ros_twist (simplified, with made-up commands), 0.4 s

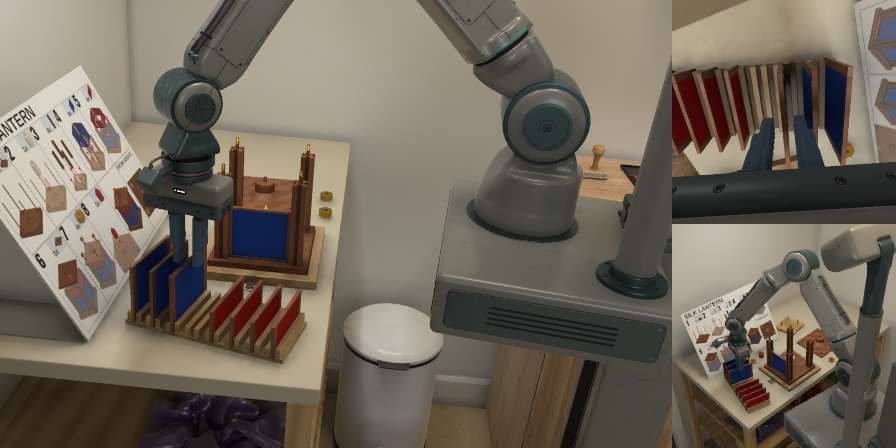R 514 187 106, 0 0 -100, 100 -10 0, 19. Base. Camera 170 1045 619, 14 -89 -44, -98 -20 8

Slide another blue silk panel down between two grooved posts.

twist: {linear: {x: 0.001, y: 0.001, z: -0.038}, angular: {x: 0.00, y: 0.00, z: 0.00}}
gripper: {position: 0.019}
cmd_vel: {linear: {x: 0.000, y: 0.000}, angular: {z: 0.000}}
